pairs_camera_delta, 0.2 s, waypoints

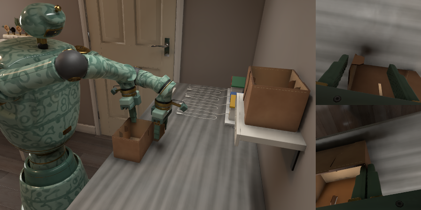R -107 66 1018, 14 91 38, 31 -40 86, 1. L 12 114 966, -7 88 46, -39 40 -83, 71. Base. Camera 606, 1 -90 -44

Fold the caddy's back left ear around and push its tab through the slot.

R: position x=+0 y=+0 z=-1 rotation rx=+0.0 ry=+0.8 rz=+0.3 grip=-1 | L: position x=-15 y=-1 z=-17 rotation rx=+0.9 ry=+6.6 rz=+5.0 grip=-20 | base forward=+0 left=+0 turn_left=+0.0
